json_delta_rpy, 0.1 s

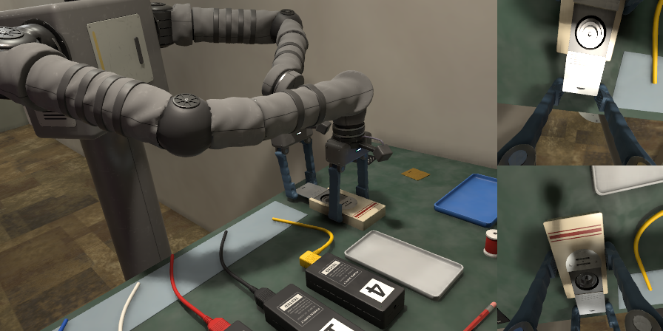R 597 17 20, -2 1 -100, -48 -88 0, 79. L 471 80 23, 11 -5 -99, -48 -88 -1, 54. Camera 731 -763 495, -38 83 -41, 92 37 -13

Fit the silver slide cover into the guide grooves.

{"right": {"grip": 0.48}, "left": {"position": {"x": 4.7, "y": -2.4, "z": 0.5}, "grip": 0.33}}
